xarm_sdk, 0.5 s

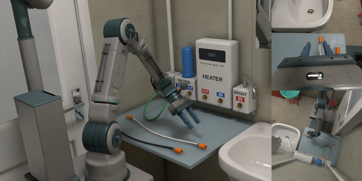R 500 -46 919, 9 -66 -74, -99 -12 -1, 44. Camera -555 -928 1558, 61 72 -33, 74 -67 -10
arm.set_servo_cartesian([499.6, -46.2, 918.6, -178.9, -42.0, -84.1])
arm.set_gripper_position(342)

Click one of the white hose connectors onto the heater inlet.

arm.set_servo_cartesian([485.4, -77.8, 875.1, -179.0, -42.0, -92.4])
